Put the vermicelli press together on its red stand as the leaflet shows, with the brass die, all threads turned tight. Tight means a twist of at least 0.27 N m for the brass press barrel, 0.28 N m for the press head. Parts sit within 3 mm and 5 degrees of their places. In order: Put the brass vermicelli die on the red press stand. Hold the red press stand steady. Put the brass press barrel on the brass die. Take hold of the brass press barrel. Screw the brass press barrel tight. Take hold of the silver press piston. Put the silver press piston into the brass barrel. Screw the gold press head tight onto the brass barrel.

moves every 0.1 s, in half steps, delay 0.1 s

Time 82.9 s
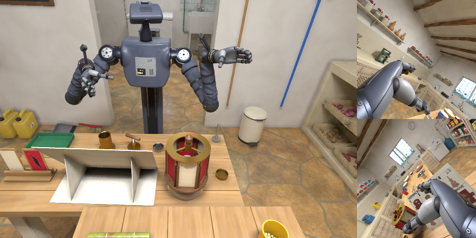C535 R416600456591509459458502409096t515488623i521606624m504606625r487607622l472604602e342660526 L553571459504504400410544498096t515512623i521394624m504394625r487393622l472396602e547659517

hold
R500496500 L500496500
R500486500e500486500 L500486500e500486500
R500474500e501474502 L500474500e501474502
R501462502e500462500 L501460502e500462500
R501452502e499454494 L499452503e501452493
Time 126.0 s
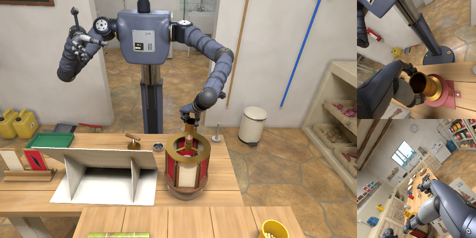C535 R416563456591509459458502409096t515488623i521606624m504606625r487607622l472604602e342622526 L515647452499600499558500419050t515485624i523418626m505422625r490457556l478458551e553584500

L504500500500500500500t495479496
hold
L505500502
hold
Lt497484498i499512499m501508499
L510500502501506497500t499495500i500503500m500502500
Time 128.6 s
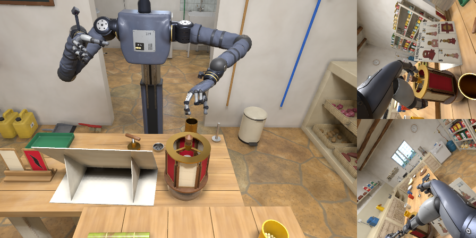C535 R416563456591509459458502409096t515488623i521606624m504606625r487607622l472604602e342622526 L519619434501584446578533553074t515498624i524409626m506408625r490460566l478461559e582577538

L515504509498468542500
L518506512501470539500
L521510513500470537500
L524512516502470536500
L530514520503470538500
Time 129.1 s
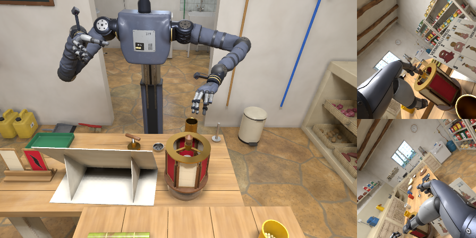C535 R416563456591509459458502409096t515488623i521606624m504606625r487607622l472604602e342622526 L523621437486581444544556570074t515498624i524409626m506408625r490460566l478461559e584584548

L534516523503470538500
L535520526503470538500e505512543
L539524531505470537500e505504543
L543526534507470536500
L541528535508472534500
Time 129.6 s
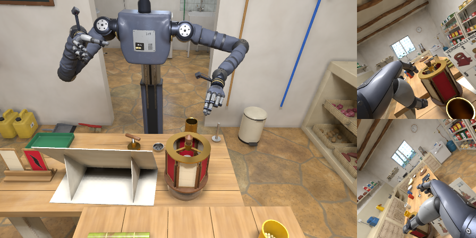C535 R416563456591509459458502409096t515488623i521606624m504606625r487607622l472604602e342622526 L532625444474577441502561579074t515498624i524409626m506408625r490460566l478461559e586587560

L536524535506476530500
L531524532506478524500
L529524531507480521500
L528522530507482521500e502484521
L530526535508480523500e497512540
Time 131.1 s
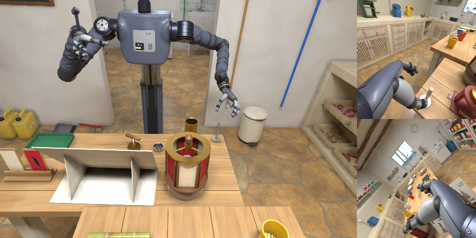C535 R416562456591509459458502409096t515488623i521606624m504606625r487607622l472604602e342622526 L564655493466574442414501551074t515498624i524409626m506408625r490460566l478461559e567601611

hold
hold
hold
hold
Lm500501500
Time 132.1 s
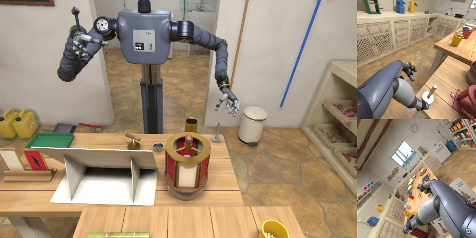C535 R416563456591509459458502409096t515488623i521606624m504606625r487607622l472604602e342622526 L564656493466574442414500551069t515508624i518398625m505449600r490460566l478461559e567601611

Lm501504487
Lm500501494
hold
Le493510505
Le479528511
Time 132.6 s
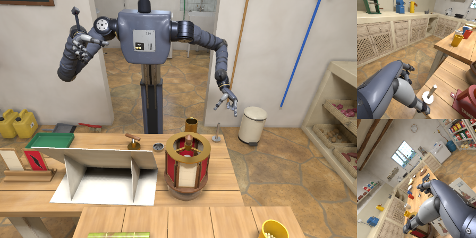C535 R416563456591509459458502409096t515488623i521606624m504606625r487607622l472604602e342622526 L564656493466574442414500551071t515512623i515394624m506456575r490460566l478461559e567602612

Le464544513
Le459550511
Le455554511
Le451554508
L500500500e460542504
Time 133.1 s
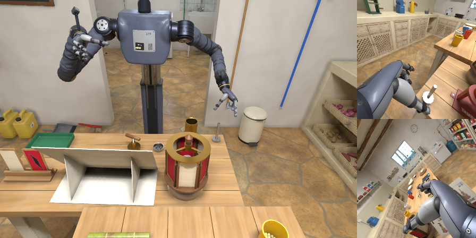C535 R416563456591509459458502409096t515488623i521606624m504606625r487607622l472604602e342622526 L564656493466574442414500551071t515512623i515394624m506456575r490460566l478461559e556615614

Le481520502
hold
hold
L490506487t500489502i500505502
L482512473t500483502i500511502
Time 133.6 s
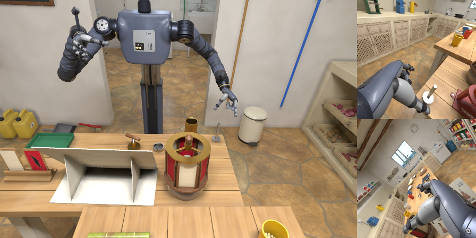C535 R416562456591509459458502409096t515488623i521606624m504606625r487607622l472604602e342622526 L564656493466574442414500551071t515512623i515394624m506456575r490460566l478461559e553619613

L479516466t500485501i500511501
L479518466t500490500i500512500
L481518471t500491500i500510500
L484518477t500487500i500512500
L487518479t500488500i500512500
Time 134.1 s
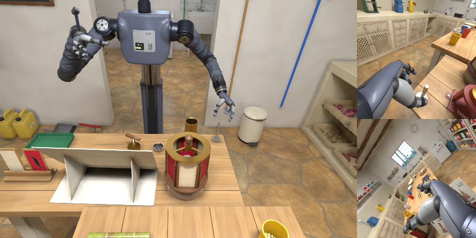C535 R416563456591509459458502409096t515488623i521606624m504606625r487607622l472604602e342622526 L558660484466574442414500551042t515491625i515413626m506456575r490460566l478461559e550628605

L490518481t500490500i500511500
L491518484t500491500i500512500
L490516487t500502500i500502500
L493514488t500496499i500507499m500500499r500500499
L493512490i500504500m501500500r500501500
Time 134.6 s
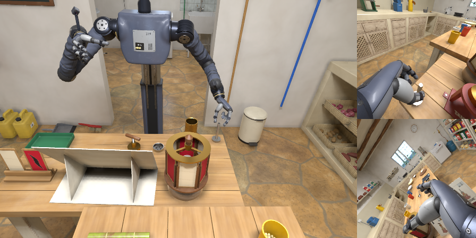C535 R416563456591509459458502409096t515488623i521606624m504606625r487607622l472604602e342622526 L555665480466574442414500551023t515480625i515426626m506457574r490460566l478461559e548632601

L498508494i500504499r500500499
Lt501492499i501508499m500500498r500500498l501500498
Lt500501500i500501500m499500500r500499500l501500500
Lt500496499i500505499m500500499r500500499
Lt499503501i499497501m500500502r500500502
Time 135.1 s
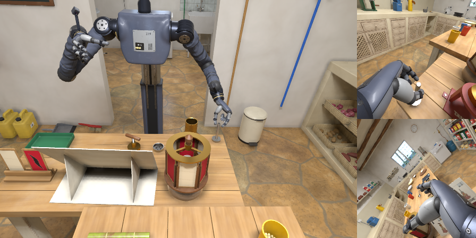C535 R416563456591509459458502409096t515488623i521606624m504606625r487607622l472604602e342622526 L555667479466574442414500551014t516474624i516433625m506457573r490460565l479461559e547633600

Lt500497500i500503500m500499500r499500500
Lt500500501i500500501m500500501r500500501
Lt500496500i500504500
Lt500496500i500504500m500500501
Lt500495500i500505500
Li500505500
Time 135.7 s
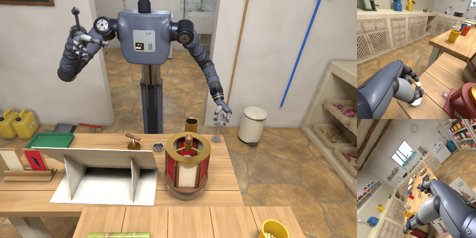C535 R416563456591509459458502409096t515488623i521606624m504606625r487607622l472604602e342622526 L555667479466574442414500551008t515470624i515437625m506457574r490460566l479461559e547633600

Lt499496500i500505500
Lt499496500i500505500
Lt499500500i501505500
Lt501497499i501504499
Lt501491497i501508497m500500498r500500498l500500498
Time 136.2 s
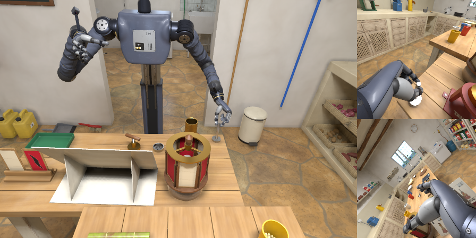C535 R416562456591509459458502409096t515488623i521606624m504606625r487607622l472604602e342622526 L555666479466574442414500551004t515469625i516442626m506456574r490460566l479461559e547633600

Li501507497
Lt500498500i500502500m500500499r500500499l500500499
Lt500502501i500499501m500500501r500500501l500500501
Lt500504500i500497500r500500502
Lt500504500i500496500
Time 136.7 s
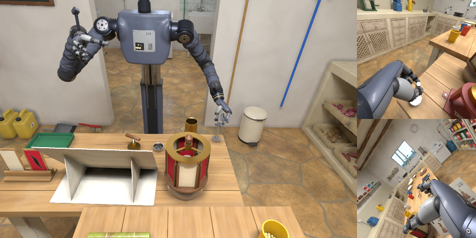C535 R416562456591509459458502409096t515488623i521606624m504606625r487607622l472604602e342622526 L555666479466574442414500551005t515469625i516442626m506456573r490460565l479461558e547633600

Lt500505500i500495500
Lt500503500i499493500
Lt500501500l500500501
Lt500499500i499497500
hold
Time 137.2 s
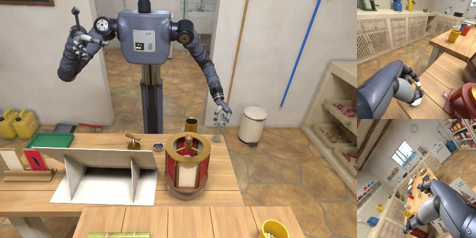C535 R416562456591509459458502409096t515488623i521606624m504606625r487607622l472604602e342622526 L555666479466574442414500551013t515473625i515434626m506456574r490460566l479461560e547633600

hold
L501500502
L502500504t500494500i501507500
hold
Lt500494499i501508499
Lt500494499i501508499
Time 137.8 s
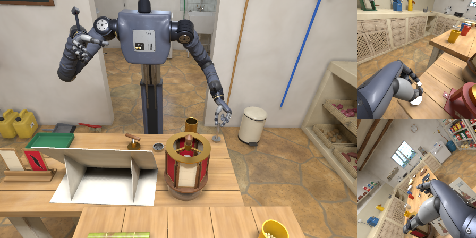C535 R416562456591509459458502409096t515488623i521606624m504606625r487607622l472604602e342622526 L555667479466574442414500551004t515468625i516440626m506456574r490460566l479461560e547633601

Lt500499499i500504499
Lt501494498i501507498m500500499r500500499l500500499
Lt501488496i502511495m500500497r500500497l500500497
Lt502484495i503514495l501500497
Lm500500497r500500497
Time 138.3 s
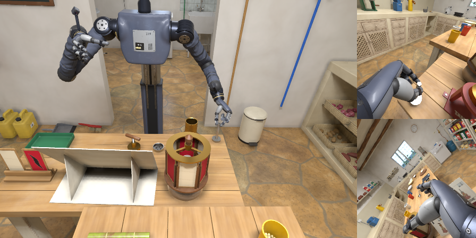C535 R416563456591509459458502409096t515488623i521606624m504606625r487607622l472604602e342622526 L555667479466574442414500551002t515467624i517443625m506456572r490460564l479461557e547633601

Li502513495m500500497r500500497l501499498
Li501514495m500500497l501500498
L500494500m500500497r500500497l500500498
L500474500m500500497r500500497l500500498
L498452501500502500500
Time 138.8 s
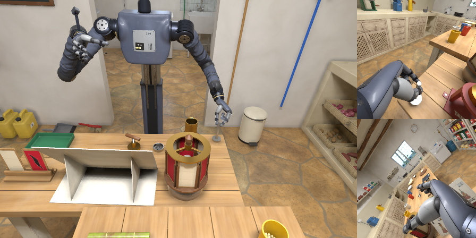C535 R416563456591509459458502409096t515488623i521606624m504606625r487607622l472604602e342622526 L555665479466574442414500550002t515466624i516443626m506456567r491460560l479460554e548632601

L490430496500506500500m500500497r500499497l500499498e535476496
L478416490500510500500e546472485
L464402476500516500500e559468466
L455394465500522500500m500499498r499499499l500499498e569462447
L458386462500528500500e579446436
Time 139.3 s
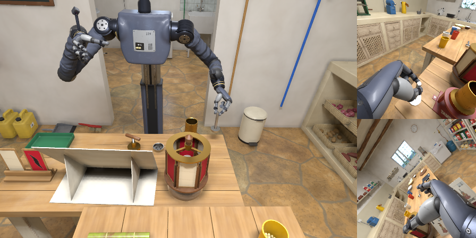C535 R416562456591509459458502409096t515488623i521606624m504606625r487607622l472604602e342622526 L548641475460574446420500560002t515466624i516443626m507456564r490459557l479459552e561625594

L465384463500532500500e580432433
L469382463500536500500t503486496r500499499e577422430
L465386463498536501500e567416428
L451410460498534501500
L440438460501528502500
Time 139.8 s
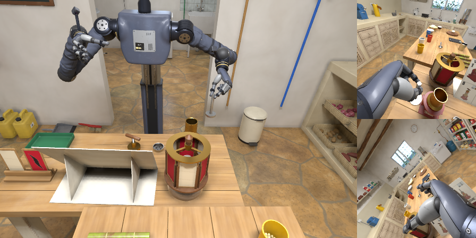C535 R417562456591509459458502409096t515488623i521606624m504606625r487607622l472604602e342622526 L537613465445574461442500582002t515466624i516443626m507455563r490458556l478458551e580604574

L444472465501520502500
L457498475498512501500
L476506489
hold
hold
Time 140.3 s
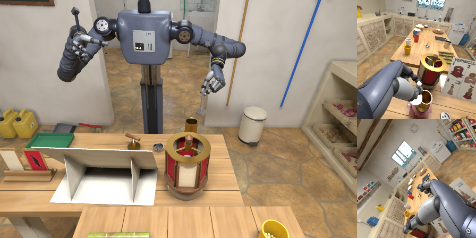C535 R416563456591509459458502409096t515488623i521606624m504606625r487607622l472604602e342622526 L528609460442574467451500587002t515466624i516443626m507455563r490458556l478458551e585592565

hold
L482502488
L466504477e507462460
L462508471e492516449
L457512470e472574444
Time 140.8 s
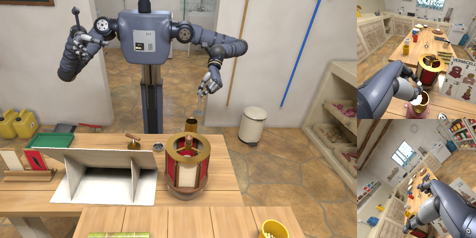C535 R416563456591509459458502409096t515488623i521606624m504606625r487607622l472604602e342622526 L522611456442574466450500587002t515466624i516443626m507455563r490458556l478458551e585591559

L462518477e470572454
L477522488500500500500e482540477
L492524497e494516496
L498522501
L501526502
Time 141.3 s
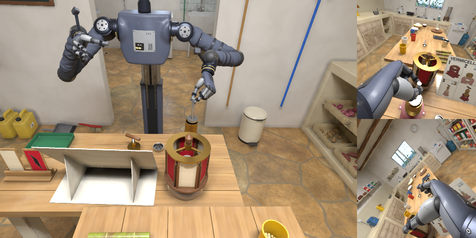C535 R416563456591509459458502409096t515488623i521606624m504606625r487607622l472604602e342622526 L517616453442574467451500587002t515466624i516443626m507455563r490458556l478458551e580602553

L500534500
L500544500
L500552500
L501558502
L500560500
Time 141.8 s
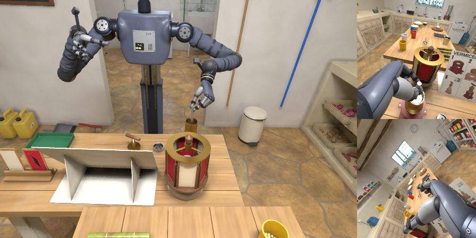C535 R416563456591509459458502409096t515488623i521606624m504606625r487607622l472604602e342622526 L517629453442574467451500587002t515466624i516443626m507455563r490458556l478458551e578607556

L500552500
L500540500
L501530502
L498526501
L498520501
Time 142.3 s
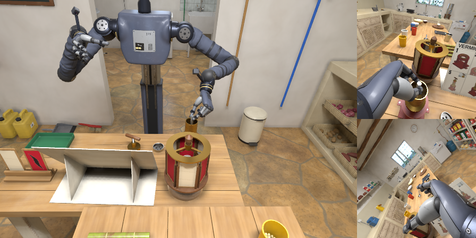C535 R416563456591509459458502409096t515488623i521606624m504606625r487607622l472604602e342622526 L517640453441574467451500587002t515466624i516443626m507455563r490458556l478458551e576612559

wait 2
Lt502489497i502511496r500499500
Lt500496499i500504499r500499500
Lt500501500i500499500r500501500
L503498501t500502500i500498500r500501500
L514484507t500503500i500497500
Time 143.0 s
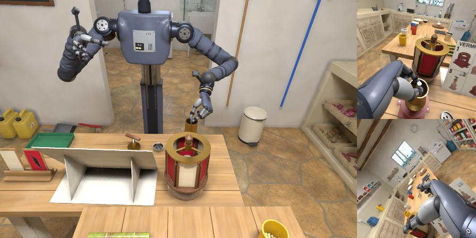C535 R416563456591509459458502409096t515488623i521606624m504606625r487607622l472604602e342622526 L517641453442574467451500587005t515468625i516441626m507455563r490458556l478458551e576612559

L524466516t500504500i499496500
L519452520499504492500t500511500i499487500m500502503r500500503l500501503
L499448522496510480500t500511500i499486500m500501504r500501503e523446497
L451454518490518467500m500501508r500501507l501502506
L407468516484524457500m500501507l500501503
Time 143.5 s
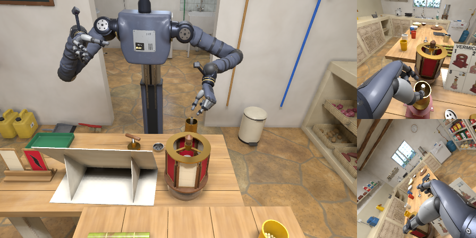C535 R417562456591509459458502409096t515488623i521606624m504606625r487607622l472604602e342622526 L517630458450580468458510590023t515480625i515427626m507456567r490459560l478460554e580603559

L382490513479528455500m500500506
L378510515477528456500r500500502l500500502
L384532519474530459500m500499502r500500502
L392550522470532460500
L403568522466534467500r500500502l500500502e449558508
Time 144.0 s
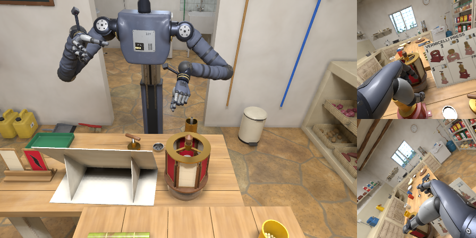C535 R416563456591509459458502409096t515488623i521606624m504606625r487607622l472604602e342622526 L487635462475587458493541591025t515481624i515425626m507456574r490459565l478461558e564625547

L411578520467534473500e460548523
L414582517470532480500e459546526
L413580511472530486500l501500501e451546523
L416570503479526492500e447542514
L424556500485518495500e446538506
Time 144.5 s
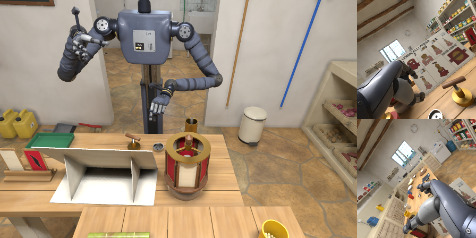C535 R416562456591509459458502409096t515488623i521606624m504606625r487607622l472604602e342622526 L463655465476578443526562574025t515481625i515425626m507456574r490459566l479461560e551637552

L440540497490512498500
L457528496496508500500
L477516497
hold
hold
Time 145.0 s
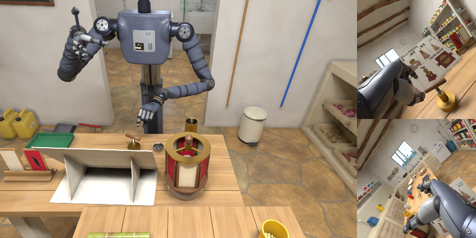C535 R416563456591509459458502409096t515488623i521606624m504606625r487607622l472604602e342622526 L453661464473576441532565569025t515481625i515425626m507456574r490459566l479461560e543642551

hold
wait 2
Lt500503501i501496501m499500505
Lt500512501i501485501m499499519
Lt500523500i504479500m497472544
Lt500526498i507475498m498448545
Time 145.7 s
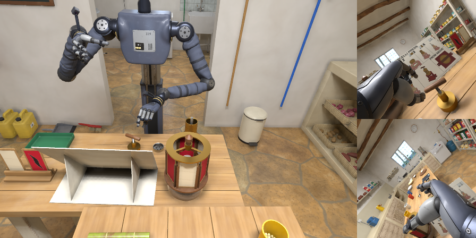C535 R416563456591509459458502409096t515488623i521606624m504606625r487607622l472604602e342622526 L453661464473576441531565569036t515488626i516416627m506457587r490459566l479461560e543642551

Lt500520497i506485498m501446529
Li505490498m503462508
Lm502482500
hold
hold
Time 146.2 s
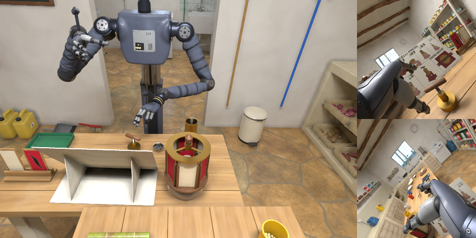C535 R416563456591509459458502409096t515488623i521606624m504606625r487607622l472604602e342622526 L453661464473576441531565569096t515512623i524394624m506396625r490459566l479461560e543642551

hold
Lm500499500
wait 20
L490512496t500490502i500504501m500505500
L480522489500498500500t500482502i500512501m500512500
L475526487i500513501m500512500
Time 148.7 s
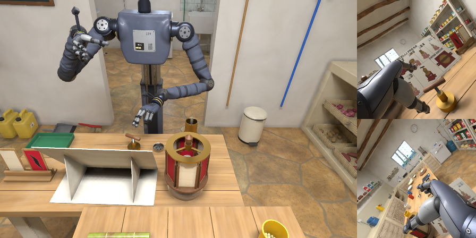C535 R416562456591509459458502409096t515488623i521606624m504606625r487607622l472604602e342622526 L451664463473576441531565569089t515504624i524399625m506399625r490459566l479461560e540644551

L477526486t500488500i500512500m500512500
L480526484t500489500i500511500m500512500
L487522484t500486500i500512500m500512500
L489520485t500486500i500512500m500512500
L492520486i500512500m500512500
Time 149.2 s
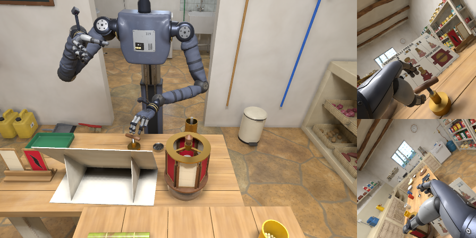C535 R416562456591509459458502409096t515488623i521606624m504606625r487607622l472604602e342622526 L446670459473576441531565570049t515482625i524419626m506418625r490459566l479461560e533646550

L493516488t500498500i500510500m500511500
L495514489t500498500i500505500m500505500
L495514489t500501500i500501500m501500500
L496512491t500493498i500503499m500502499r500500499l500500499e492502492
L498506494t500499500i500501500m500502500r500501500l500501500e497500493
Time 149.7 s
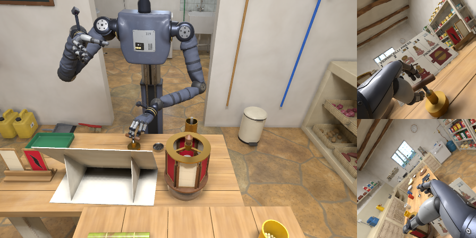C535 R416563456591509459458502409096t515488623i521606624m504606625r487607622l472604602e342622526 L445674456473576441531565570035t515478624i524428625m506427625r490459566l479461560e530647549

L499502498t500495499i500503499m500503499r500500499l500500499e501498497
Lt501492498i500505499m500504499r500500497l500500498
Lt500498500i500503500m500503500r499500500l500500501
Lt500499501i500502501m500503501r500500501l500500501
Lt499501501i500502501m500503501r500500502
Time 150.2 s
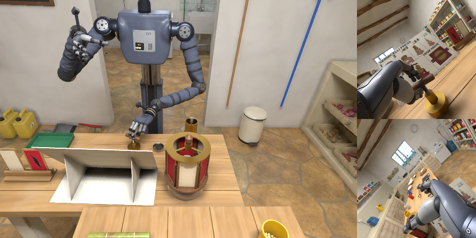C535 R416562456591509459458502409096t515488623i521606624m504606625r487607622l472604602e342622526 L444675456473576441531565570025t515472624i524433625m506432625r490460565l479461559e530647549

Lt500498500i500504500m500504500
Lt500496500i500505500m500505500
Li500505500m500505500
Lt500497500i500505500m500504500
Lt500502500i500505500m500505500
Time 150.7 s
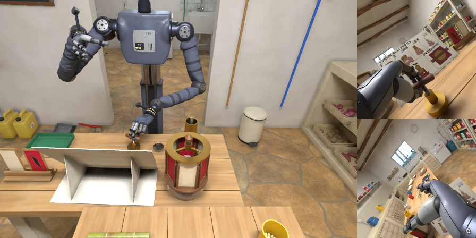C535 R416563456591509459458502409096t515488623i521606624m504606625r487607622l472604602e342622526 L445675456473576441531565570016t515470624i524439626m506438625r490460566l479461560e530647549

Lm500505500
Lt500497499i500502499m500501499
Lt501488497i499505498m500504498r500500498l500500498
Lt501480494i498509496m499507496r500500497
L500498500t502479493i498511496m499509495l501500497
L499498498r500500497
L499496498m500509496r500500497l501499497
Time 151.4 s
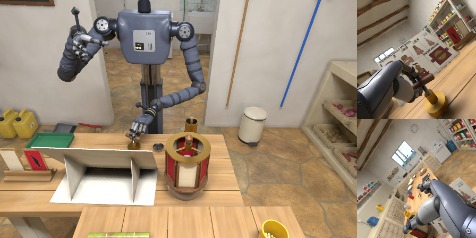C535 R416563456591509459458502409096t515488623i521606624m504606625r487607622l472604602e342622526 L444675456473576441531565570012t515468624i524441625m506441624r490460563l479461557e530647548

L499492498
L499472498r500500497l500500498
L502450499l500500498
L514432498498496501500r500500497l500500498
L532422497498490501500
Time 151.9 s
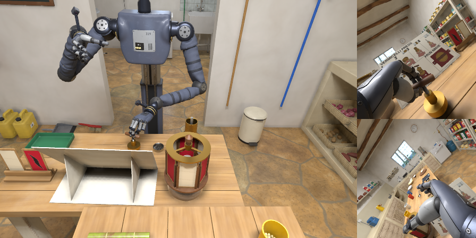C535 R416563456591509459458502409096t515488623i521606624m504606625r487607622l472604602e342622526 L445668455474576441531565570012t515469624i524442625m506441624r490460559l479460554e533645546

L556416494500484500500m499508497r500499498l500499498e541478483
L574412490500480500500e549474482
L579408486500480500500
L576404485500480500500r499499499l500499499
L573400487500480500500
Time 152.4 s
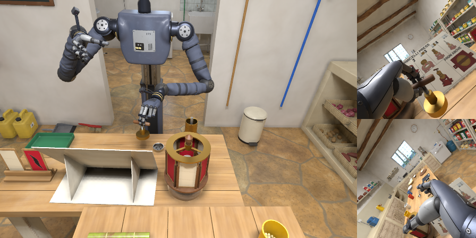C535 R416563456591509459458502409096t515488623i521606624m504606625r487607622l472604602e342622526 L462645452483576437519565573012t515469624i524442625m506441625r491459557l478459551e544639541

L571398487500482500500e533466471
L571398489500482500500r500498499e536462467
L577402491500482500500e537460474
L586414498500484500500e547456487
L597426502499486498500e561450505
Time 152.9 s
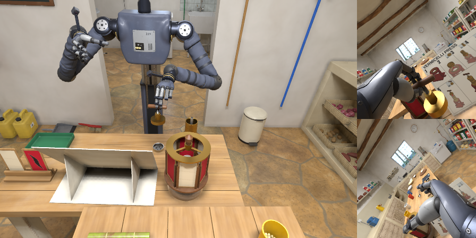C535 R416563456591509459458502409096t515488623i521606624m504606625r487607622l472604602e342622526 L482619449494576435507565576012t515469624i524442625m506441625r490457556l478458551e554629535

L608450509499488498500e574444532
L614472512500488500500e583436558
L608496515500490500500e580432577
L598510515500494500500e569430581
L576520511500496500500e553438569
